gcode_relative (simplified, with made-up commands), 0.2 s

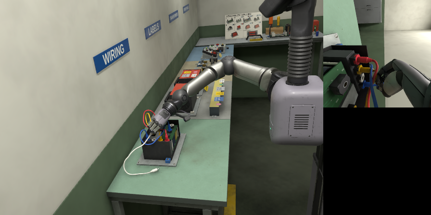R 587 -17 967, 65 18 -74, 4 96 27, 0, tips 4 44 87, 19 28 82, 5 37 58, -9 34 51. Base. Camera 236 927 1523, 27 -87 -40, -96 -24 -12

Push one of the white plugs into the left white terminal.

M100 (thumb) 1.2 10.6 -6.0
M100 (index) 2.0 -11.1 -5.0
M100 (middle) 0.0 -0.1 -2.0
M100 (ring) 0.0 1.0 -1.2
